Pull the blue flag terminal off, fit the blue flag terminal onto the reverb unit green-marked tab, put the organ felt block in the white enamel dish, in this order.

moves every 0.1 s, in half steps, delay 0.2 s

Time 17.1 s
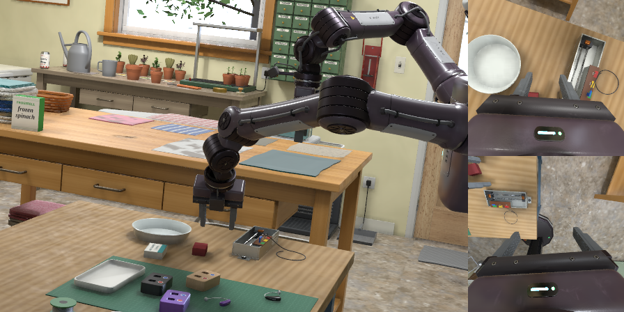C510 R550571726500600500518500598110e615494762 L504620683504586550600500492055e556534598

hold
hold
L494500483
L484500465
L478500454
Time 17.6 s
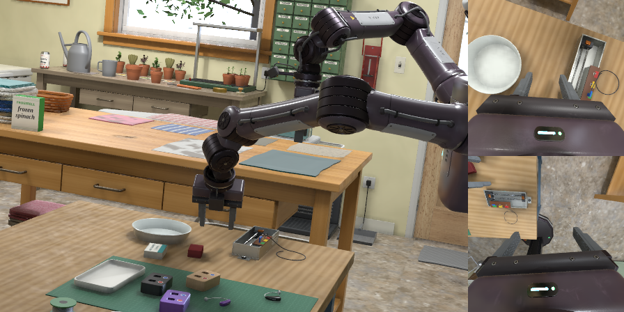C510 R550571726500600500518500598110e615494762 L503620683504587550600500492055e556534599

L475500451
L475500451
L477502452
L481516456
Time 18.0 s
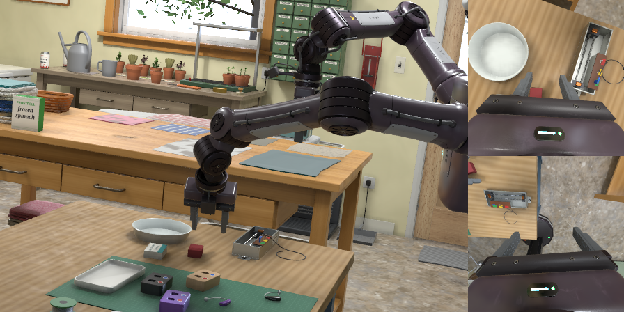C510 R550571726500600500518500598110e615494762 L498620675504586550600500492055e556534596

L485530466
L493536482
L500534494
L503524500
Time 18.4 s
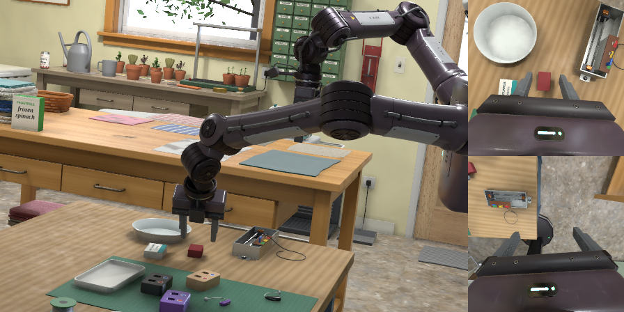C510 R550571726500600500518500598110e615494762 L493624665504586550600500492055e556537594

L503516500
L501506499
L504502499
hold
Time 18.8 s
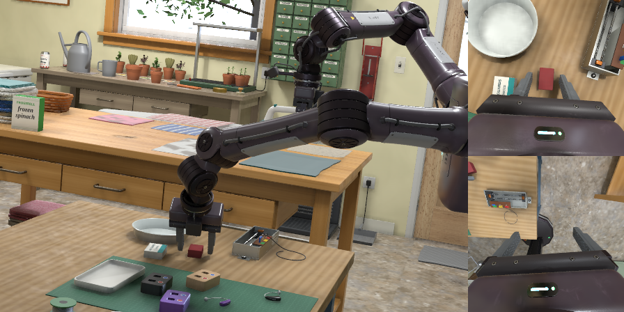C510 R550571726500600500518500598110e615494762 L493630665504586550600500492055e556540595

L503498500500500500460
L503498500500500500460
L504498499500500500460
hold
L503498500500500500460
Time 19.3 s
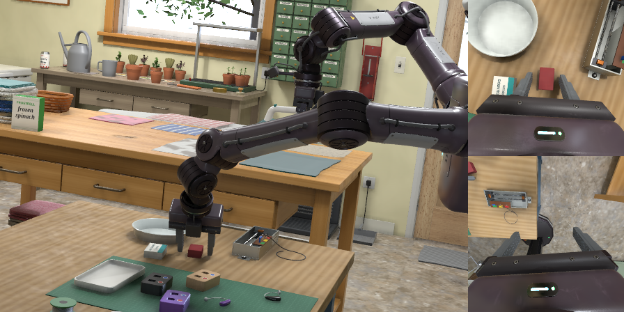C510 R550571726500600500518500598110e615494762 L493630665504586550600500492055e556541596

L503498500500500500462
hold
hold
hold
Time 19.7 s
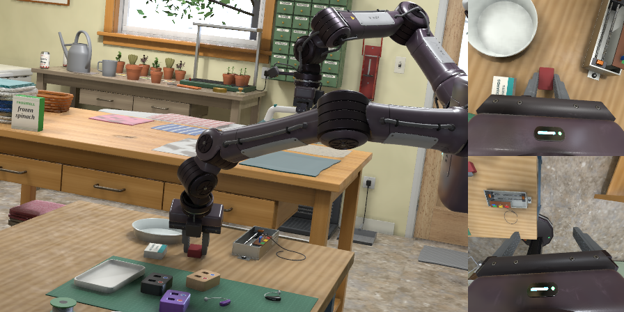C510 R550571726500600500518500598110e615494762 L493630665504586550600500492029e556541596

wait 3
L501484499500492500500
L500468500500482500500e503480486
L500452497500474500500e505474472
L497440500500468500500
L492440509500466500500
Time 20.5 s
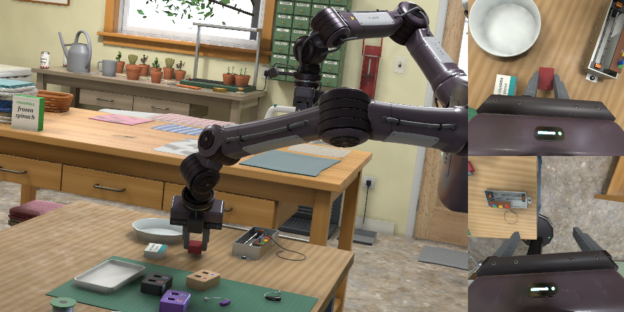C510 R549571726500600500518500598110e615493762 L492627665501587550600500499029e556538593

L485450521500466500500
L474468536500466500500
L468484547500466500500
L465492550500466500500
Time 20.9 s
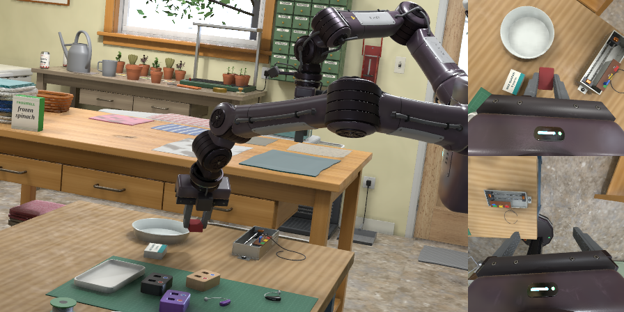C510 R550571725500600500518500598110e615494762 L490615667488586549597500524029e558534588

L465494550499466501500
L467496548499464501500
L468496547501464501500
L467498546501466501500
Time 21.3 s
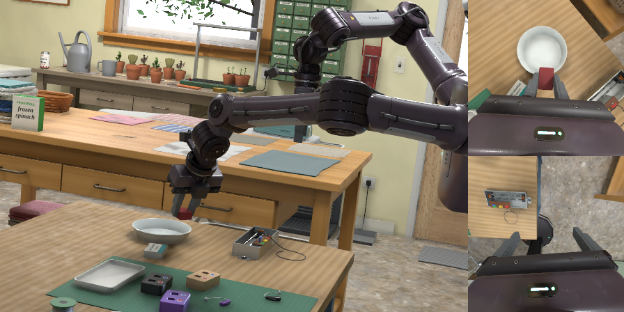C510 R549571726500600500518500598110e615494762 L482613678476587544587500548029e555535599

L468504544500466500500
L475516537499468501500
L482526524499472501500
L492528509501478501500
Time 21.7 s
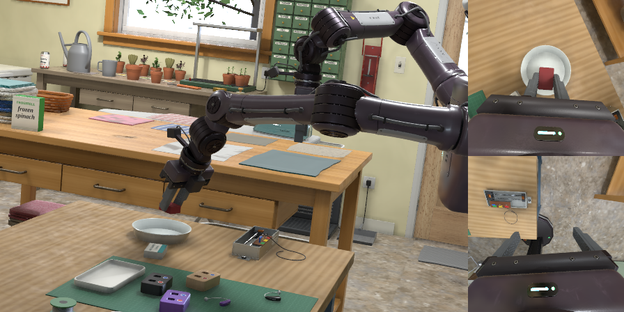C510 R550571726500600500518500598110e615494762 L474613688466587536571499570029e555539616

L500522500501484501500
L503512494
hold
hold
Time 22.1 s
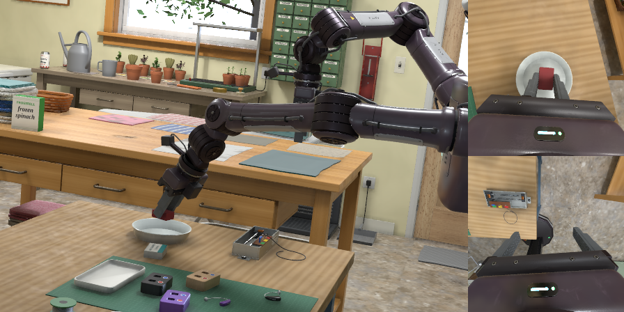C510 R550571726500600500518500598110e615494762 L471619693459587529558500582029e557544626

hold
hold
hold
L507496496
hold
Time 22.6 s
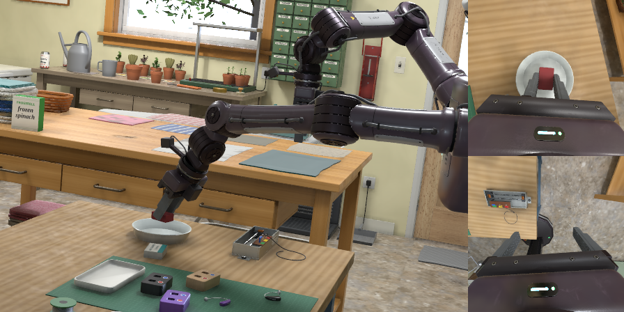C510 R550571726500600500518500598110e615494762 L471620692459587529557500582029e557544626

hold
hold
hold
L504516496
L504532496
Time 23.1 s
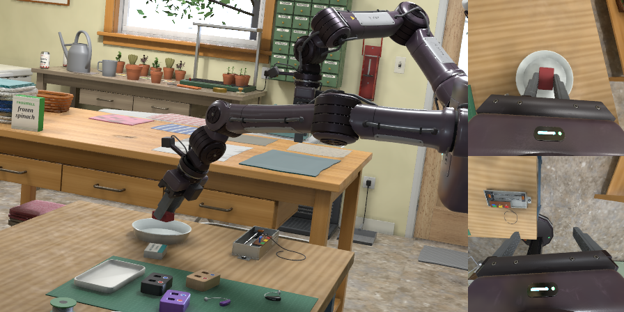C510 R550571726500600500518500598110e615494762 L471620692459587529557500582029e557544625

L503538497
L503536497
L506526497
L506512497
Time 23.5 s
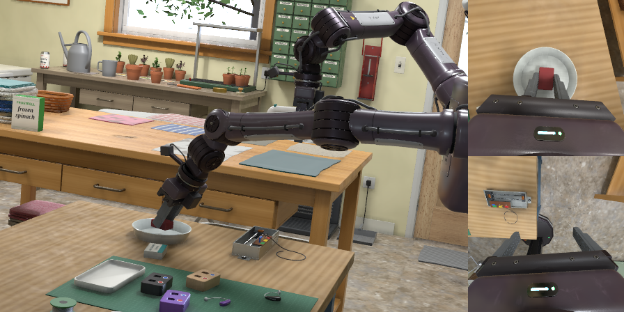C510 R550571726500600500518500598110e615494762 L471626692459587529557500582029e558548627

L504502496
hold
hold
L504502496500498500520
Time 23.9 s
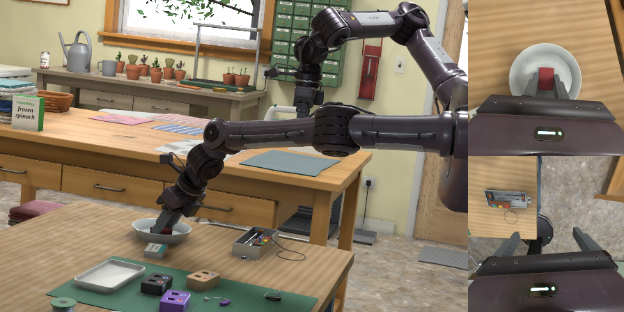C510 R550571726500600500518500598110e615494762 L471629692459586529557500582029e558550628

hold
hold
hold
hold
hold
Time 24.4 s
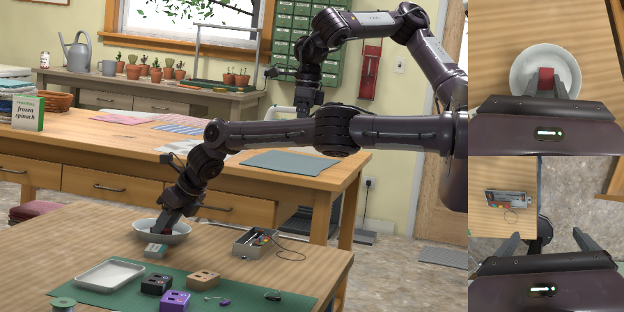C510 R550571726500600500518500598110e615494762 L471629692459586529557500582029e558550629

hold
hold
L506498497
hold
L507492496
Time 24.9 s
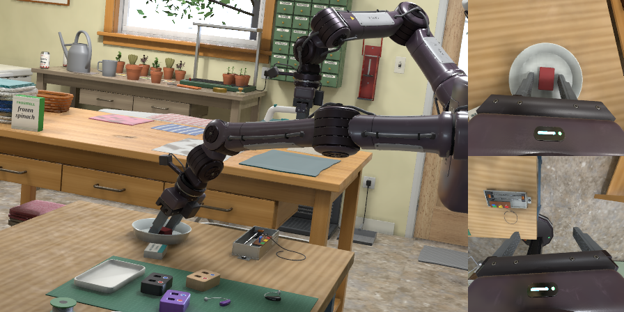C510 R549571726500600500518500598110e615494762 L470630692459587529557500582049e558551629

L506480494
L504466496500500500540e499478504
L504444496500500500540
L506426497500500500540
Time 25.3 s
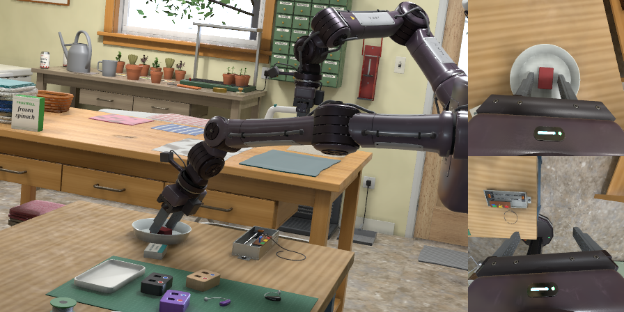C510 R550571726500600500518500598110e615494762 L471627692459586529557500582049e558549627

L504420496500500500540
L504424496500500500540
L506442497500500500540
L506464497499500499529
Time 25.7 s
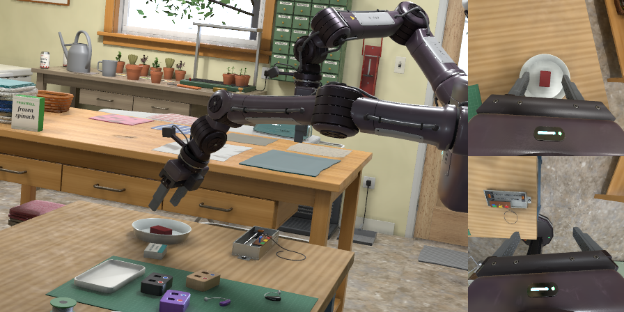C510 R550571726500600500518500598110e615493762 L471612692458586529557500582074e557540624

L504482496
hold
hold
hold
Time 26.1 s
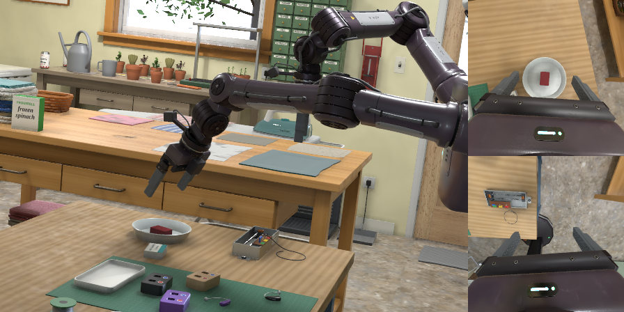C510 R550571726500600500518500598110e615493762 L471605692459587528557500582110e557536625

hold
hold
hold
hold
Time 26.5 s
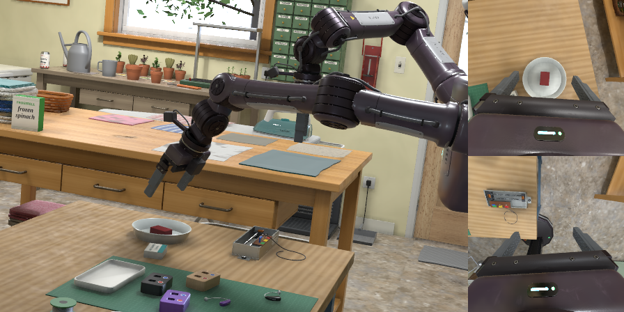C510 R550571726500600500518500598110e615493762 L471605692459587528557500582110e557536624

hold
hold
hold
hold
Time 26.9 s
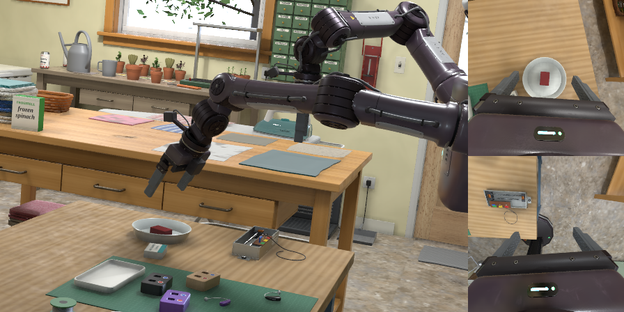C510 R550571726500600500518500598110e615493762 L471605692459587528557500582110e557536624

done
